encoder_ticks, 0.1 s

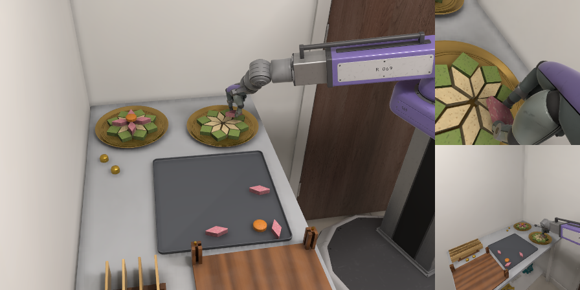R joints 38 79 78 -33 -58 63, 503 -443 885, 0 0 -100, 3 -100 0, 4, tips 15 30 122, 16 64 122, 7 32 70, -8 28 64, -17 31 56. Torso joints 696. Camera 1209 662 1753, -40 -68 -61, -87 49 2
2475,2942,78,1672,1389,2767,4,15,30,122,16,64,122,7,32,70,-8,28,64,-17,31,56,696

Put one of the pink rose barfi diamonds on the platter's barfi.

2475,2939,79,1671,1391,2769,0,16,37,119,17,57,121,7,32,69,-8,28,63,-16,31,57,696
